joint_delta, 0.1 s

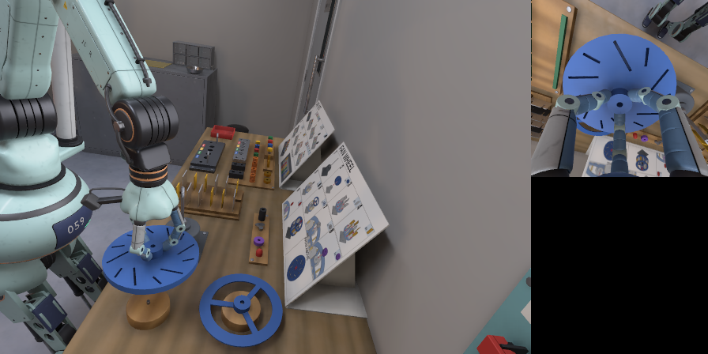R joints 26 17 111 4 45 -118, 395 -195 153, 0 -1 -100, 0 100 -1, 27, tips 0 -22 145, 19 11 146, -19 11 146. Torso joints 295. Base. Camera 607 -606 569, -4 88 -47, 98 12 14

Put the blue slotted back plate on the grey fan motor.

R458437504492559549485t500524486i469483478m531482477
